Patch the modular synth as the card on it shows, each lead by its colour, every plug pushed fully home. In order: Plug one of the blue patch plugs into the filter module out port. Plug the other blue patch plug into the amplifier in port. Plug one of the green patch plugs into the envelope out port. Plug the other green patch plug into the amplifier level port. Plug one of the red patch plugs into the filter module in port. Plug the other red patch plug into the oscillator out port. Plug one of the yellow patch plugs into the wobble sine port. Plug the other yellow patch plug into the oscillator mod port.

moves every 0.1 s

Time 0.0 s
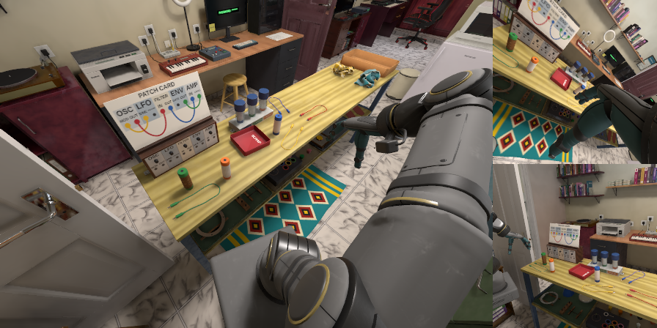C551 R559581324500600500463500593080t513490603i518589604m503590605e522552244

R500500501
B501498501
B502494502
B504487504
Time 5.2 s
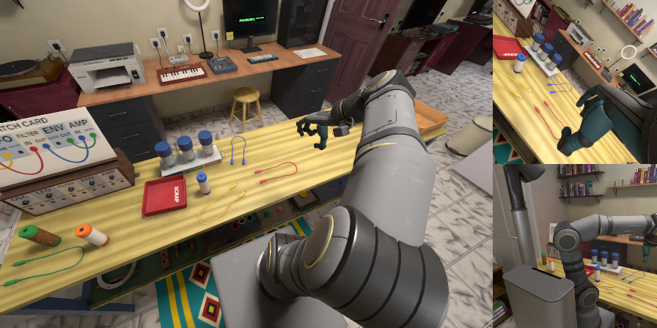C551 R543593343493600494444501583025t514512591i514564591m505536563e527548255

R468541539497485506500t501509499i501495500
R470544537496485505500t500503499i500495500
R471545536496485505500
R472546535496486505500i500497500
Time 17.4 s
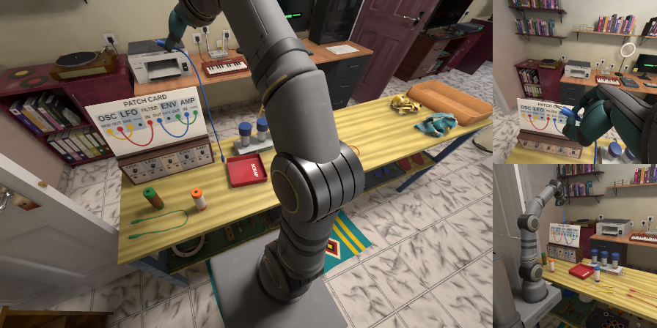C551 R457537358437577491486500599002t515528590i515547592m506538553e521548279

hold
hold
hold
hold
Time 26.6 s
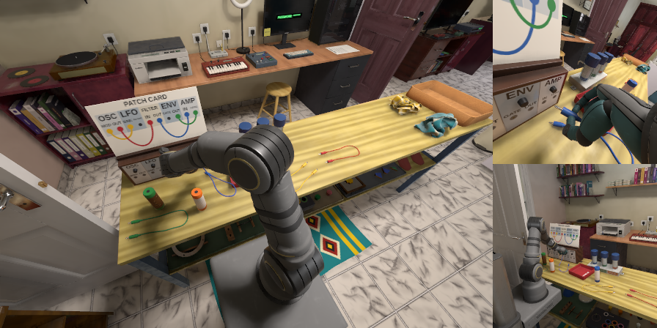C551 R454640360472591531575500566002t515527591i516546592m506538553e505555293

R501500501
hold
R493506499499504499500
R478516497498511498500
R464525495497517497500
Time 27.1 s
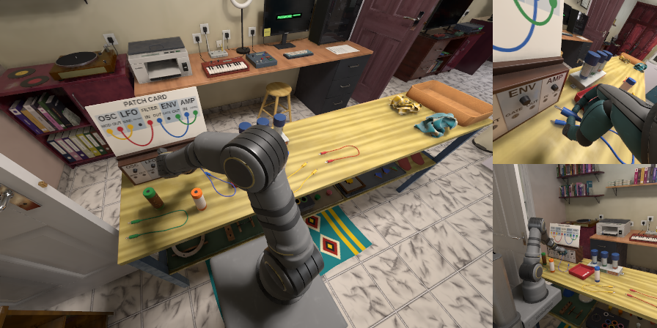C551 R451642360475592531578500562002t515527591i516546592m506538553e501557296

R458528494496520497500
R458527496495520498500t501509496i501492496
R460526499495520498500t502510495i502491495
R466522504496516499500t501512494i502490493
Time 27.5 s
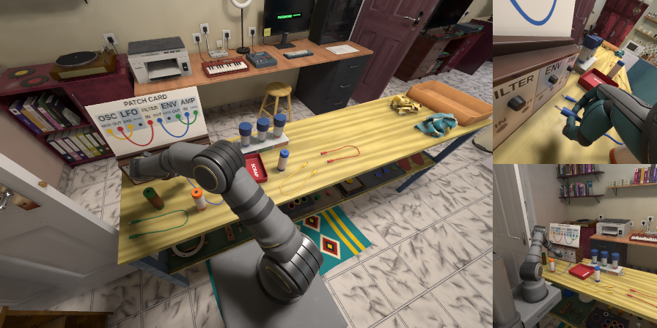C551 R436652358487594530592500540002t515528591i516546592m506538553e484575304

R476516509t501513494i502489493
R486509511500503500500t501514493i501488492
hold
Rt502512493i501489493
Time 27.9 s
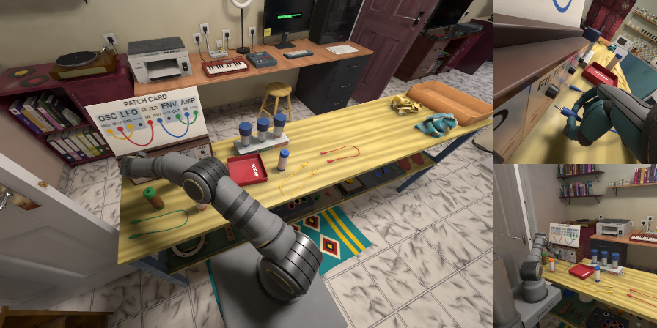C551 R429657361490595530595499532002t515528591i516546591m506538553e477588306

R500499501500500501500t502508496i501493496
R501499501t502506497i501495497
hold
hold
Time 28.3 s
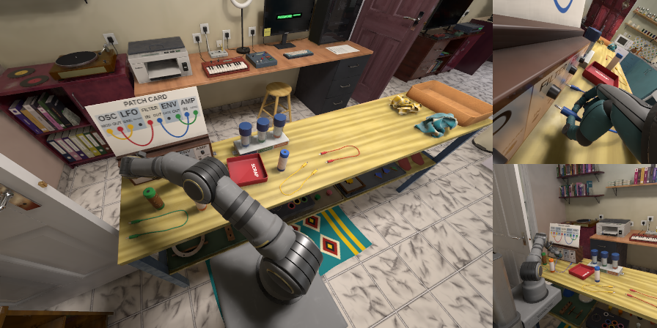C551 R429657361490595530595500532002t516528591i516547592m506538553e477587306

R500499504
R499498507
R499498508
R499498507
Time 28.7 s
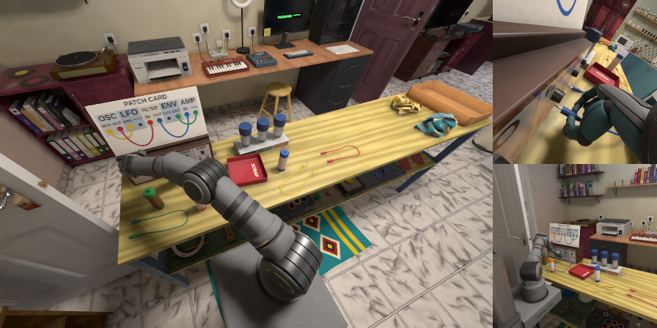C551 R429657363490595530595500532002t516528591i516547592m506538553e477589306

R499499506
R499500506
hold
R500499502
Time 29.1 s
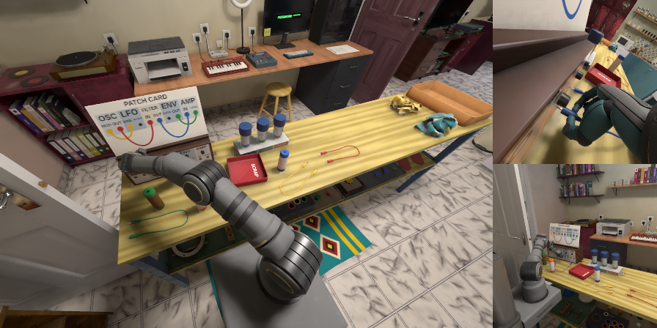C551 R428657365490595530595500532002t516528590i516547592m506538553e476591307

Rt501507497i501493497
Rt501508496i501492496
Rt501510495i501491495
Rt502513493i502488492
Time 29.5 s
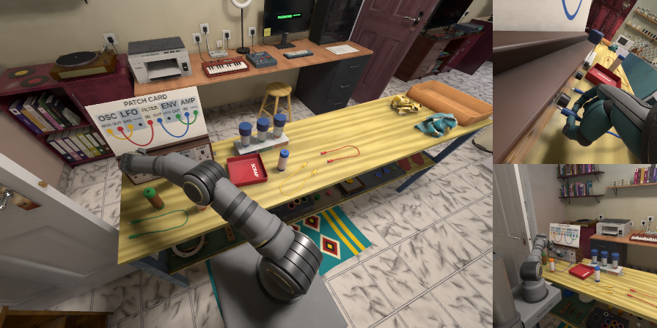C551 R428657365490595530595500532002t516528590i516547592m506538553e476591307

R499500502t502518489i503484488
R498500503t502517490i503485489
R498500505t503518489i504484488
R498499507t502519489i504483488
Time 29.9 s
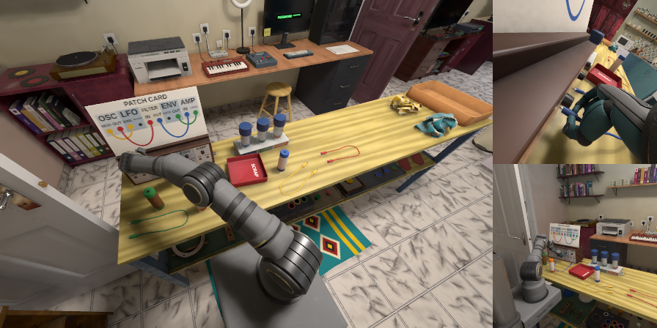C551 R427657366490595530595500532001t516529590i516547592m506538553e475592307

R498500508
R498500509
R498500509
R497500509
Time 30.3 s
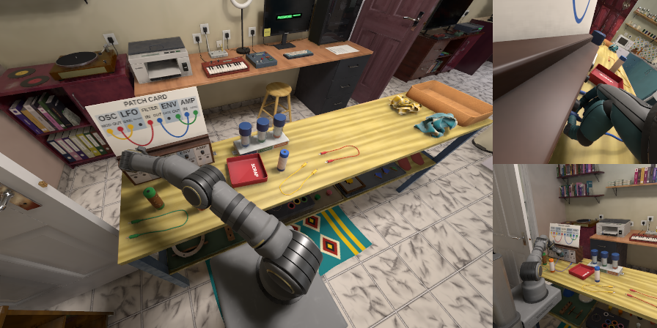C551 R426657368490595530595500532001t514529590i515547592m506538553e474596307

R497500509
R497501510
hold
Rt503513492i503485490
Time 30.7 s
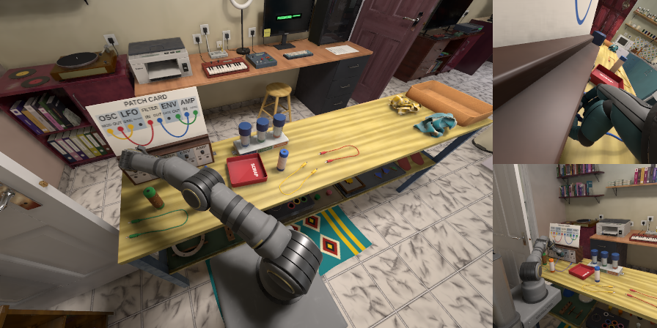C551 R426657369490595530595500532000t512530590i515548592m506538553e473599308

R499500505t502504498i501494497
R500499502t501499500i500500501
R502499499t501498500i500501500
R503499496t501498500i500501500
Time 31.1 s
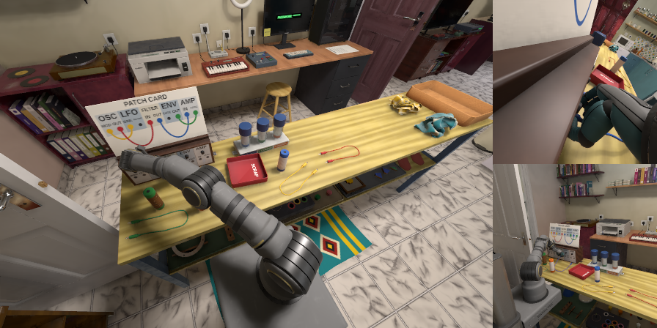C551 R426657368490595530595500532003t512528590i515550592m506538553e474596307

R504494491t501498500i500502499
R504488487t500494500i499506499m500499501
R501484482t501495501m500499504
R497484481t501498501m500500505
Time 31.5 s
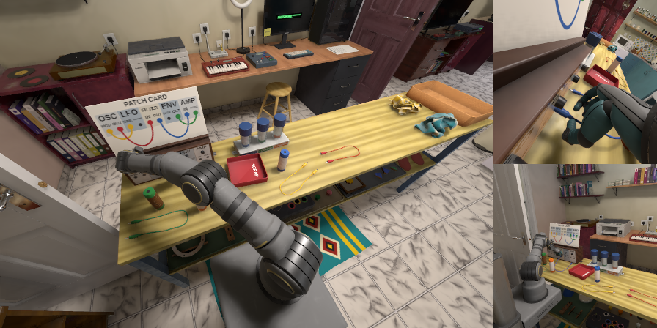C551 R427653363490595530595500532010t513523590i514555591m506537555e476590306

R496489486t502500501i500501500m500500505
Rm500500505
Rm500499504
Rm500499503
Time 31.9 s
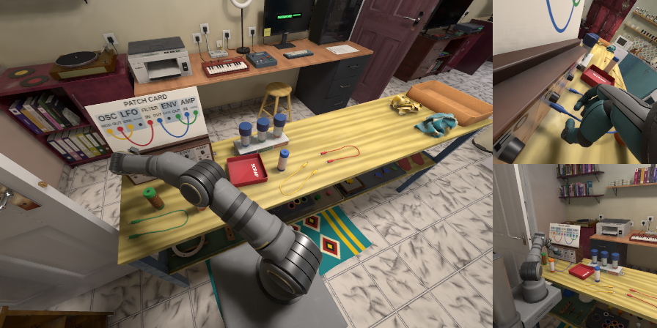C551 R426651360490595530595500532010t514523591i515555591m506537561e476587304

hold
R502498501t500499500i500501500
R511493503501499500500
R522488506501497501500e520472505
R535486509502494501500
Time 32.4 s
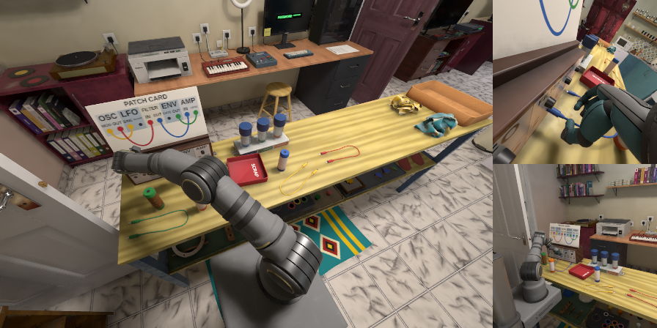C551 R429649361489595530594500534011t514523591i515556592m506536562e479583305

R543490511503492501500
R548499512503490501500
R549509512503490502500
R545518511503490502500
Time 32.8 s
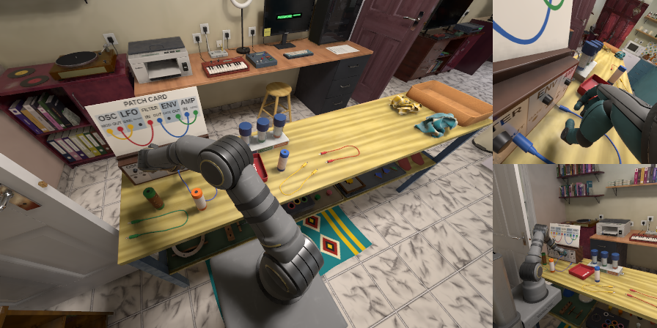C551 R445648366483593533589500545011t514523591i515556592m506536562e492568304

R538524509503491501500
R529526506502493501500
R521523505501494501500
R513514503501496501500
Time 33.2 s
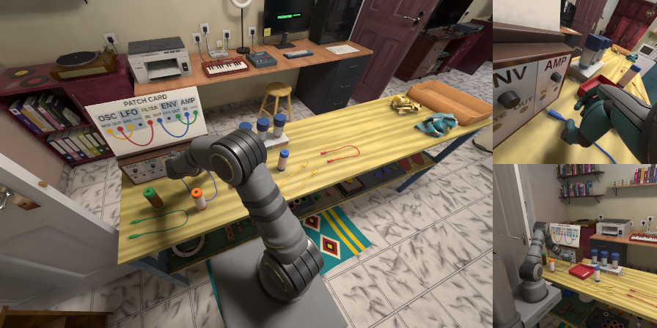C551 R457657368478592534584500554011t514523591i515556592m506536562e496564304

hold
hold
R500500500
hold
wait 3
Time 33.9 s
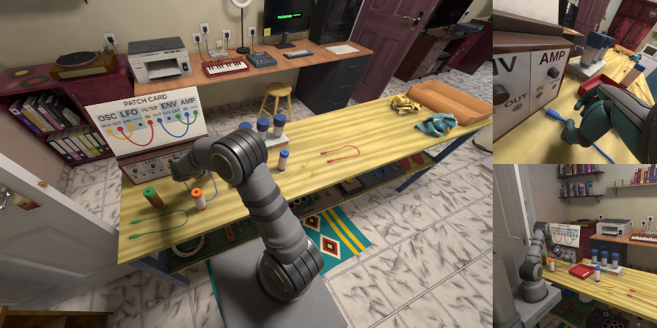C551 R458658368477591534583500555011t514523591i515556592m506536562e497564304

R500499500
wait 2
R498507508
R495516515e494516515
R493522518
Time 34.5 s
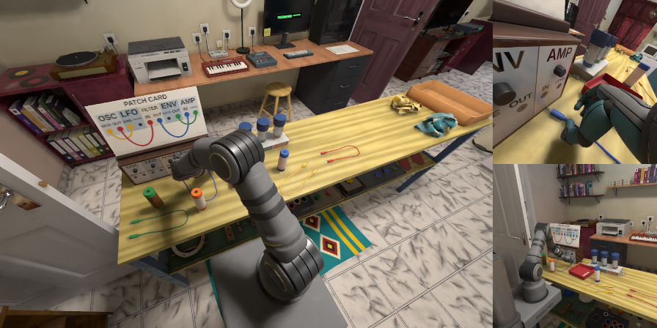C551 R456662372478591534583500555011t514523591i515556592m506536562e495567306

R493523516
R496519510
R498515506
R500508503
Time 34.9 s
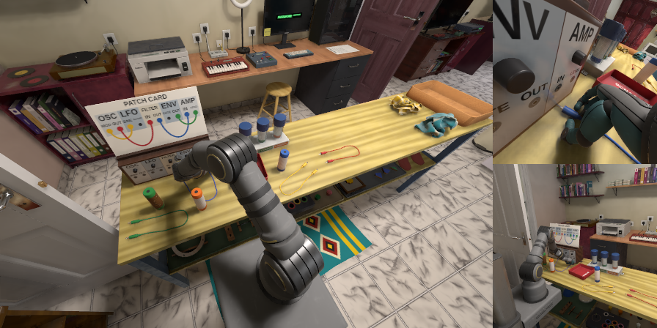C551 R455668375478591534583500555011t514523590i515556591m506536562e492573310

hold
hold
Rt500503500i500498500
Rt500505500i500495500
hold
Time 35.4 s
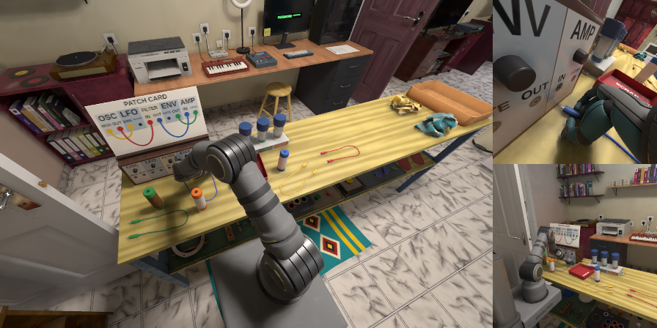C551 R455669376477591534583500555007t515526590i515553591m506536562e492574311

Ri501496500
R500501500i501496500
Ri500496500
Rt499502500i500496500
Rt500499499i500499499
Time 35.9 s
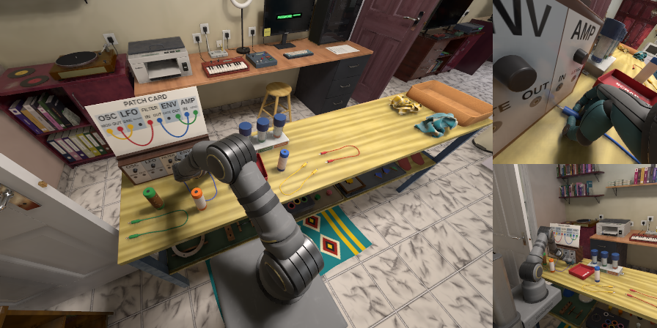C551 R455669376477591534583500555003t515527590i515549592m506536562e492574311

Rt500503498i501496498m500500498
Rt500507497i501493496m500500497
hold
R501498500t501508497i502492497m500500497
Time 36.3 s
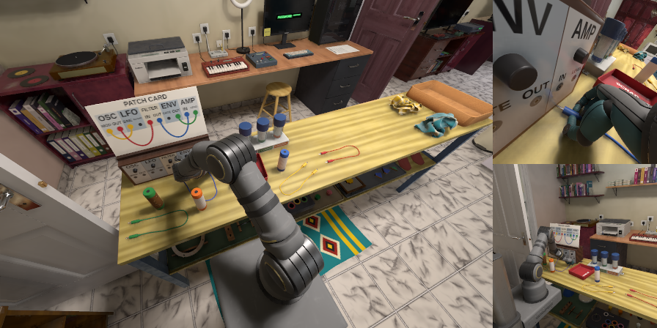C551 R455669375477591534583500555001t515528589i516548590m506536559e492574311

R501495500t501508497
R501487500t501507497i501494497m500500497
R500478500t500504498i499496498
R501471501t500503499i499497499m500500497
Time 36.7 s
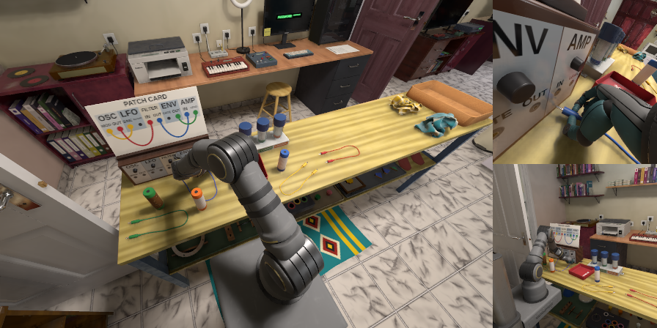C551 R455665375477591534583500555001t515528590i516548591m506536556e493571309

R501469501
R501478501m500501498
R500489500
hold
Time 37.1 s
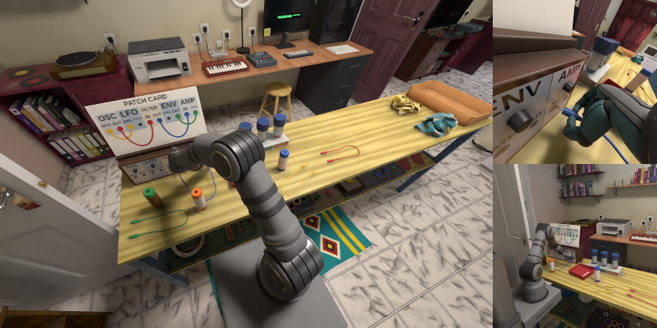C551 R455656375477591534583500555002t515528590i515548592m506537554e496567307

hold
hold
R493493488500505500500t501506498i501495497
R488488477501511500500
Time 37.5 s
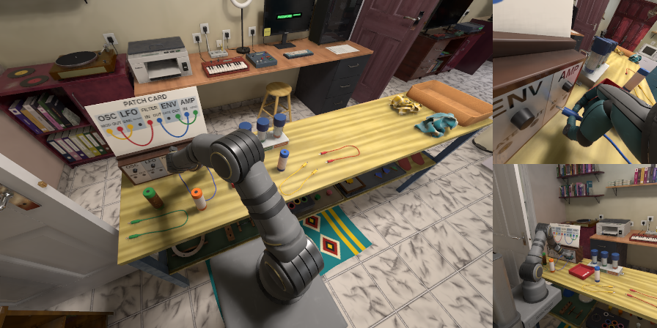C551 R453655373479591535585500552002t515528590i515548592m506537554e495567306

R492492475501516501500t501507498i501494497m500500499
R502502485501518501500t501508497i501493497
R504510501501514500500t501507497i501494497
R501510513
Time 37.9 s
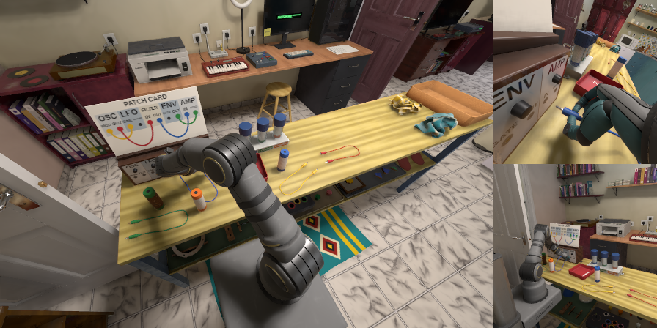C551 R453655368485591539593500536001t515529590i515548592m506537553e492569305

R499507513500503500500
R499502507
hold
hold
hold
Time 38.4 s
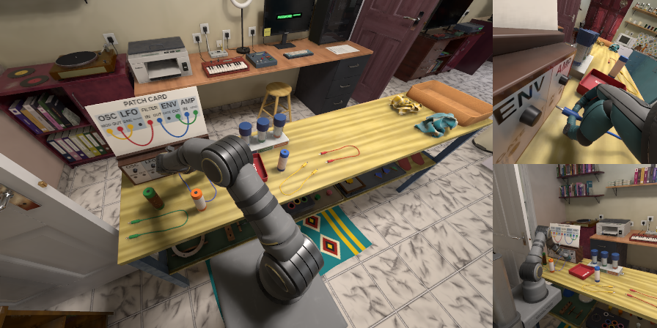C551 R452657372486591540594500533001t515529590i515548592m506537553e490572307

R500499503
R500499506
R499500507
R499500506
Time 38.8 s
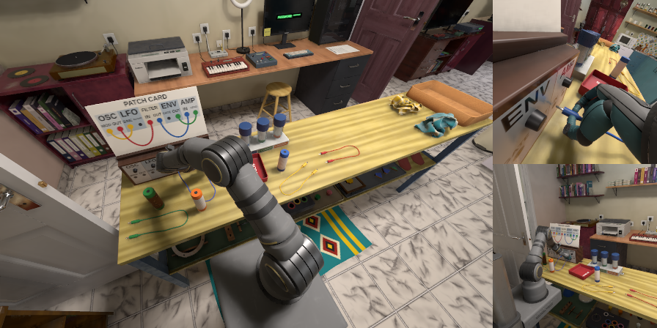C551 R452657373486591540594500533001t515529590i515548592m506537553e490573308

R499500505
R499499505
R499499504
hold
